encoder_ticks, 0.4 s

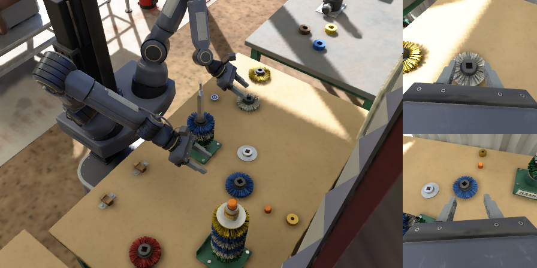R joints 4 20 12 117 -145 6 -62, 549 -128 858, 73 31 -60, 39 -92 0, 55. L joints 31 16 29 140 47 -46 131, 441 298 795, 72 30 -62, 38 -92 0, 55. Torso joints 345. Base. Camera 971 -731 1894, -37 52 -77, 81 59 0
2088,2275,2181,3384,394,2113,1343,55,2396,2235,2383,3641,2583,1520,3540,55,345,0,0,2048

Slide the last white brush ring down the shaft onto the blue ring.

2088,2275,2181,3384,394,2113,1343,55,2405,2298,2370,3621,2530,1489,3562,55,345,0,0,2048
